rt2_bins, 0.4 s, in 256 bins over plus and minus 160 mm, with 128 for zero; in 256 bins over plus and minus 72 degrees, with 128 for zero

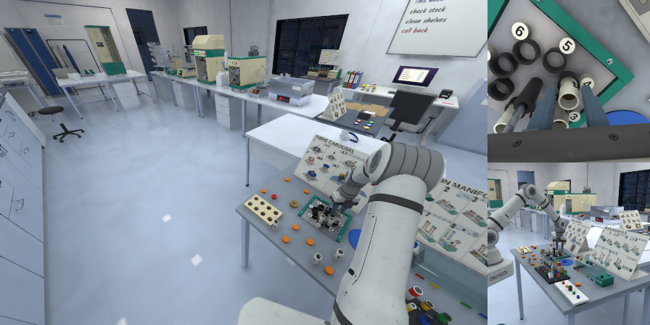R 627 -137 57, -1 1 -100, 28 -96 -1, 32. Base. Camera 7 174 746, 77 22 -60, 28 -96 0

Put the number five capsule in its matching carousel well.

0 127 131 189 128 128 137 180 128 128 128
